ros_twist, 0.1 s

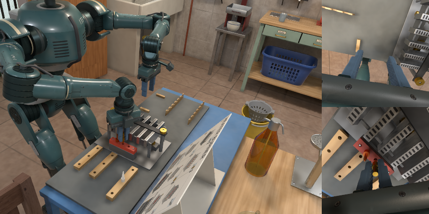R 469 -127 102, 0 0 -100, 50 87 0, 12. L 423 118 168, 0 0 -100, 0 -100 0, 50. Base. Camera 901 -760 759, -35 75 -56, 87 48 10

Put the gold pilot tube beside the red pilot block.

right_twist: {linear: {x: 0.006, y: -0.002, z: -0.015}, angular: {x: 0.00, y: 0.00, z: 0.00}}
right_gripper: {position: 0.000}
left_twist: {linear: {x: 0.000, y: 0.000, z: 0.000}, angular: {x: 0.00, y: 0.00, z: 0.00}}
left_gripper: {position: 0.050}
cmd_vel: {linear: {x: 0.000, y: 0.000}, angular: {z: 0.00}}
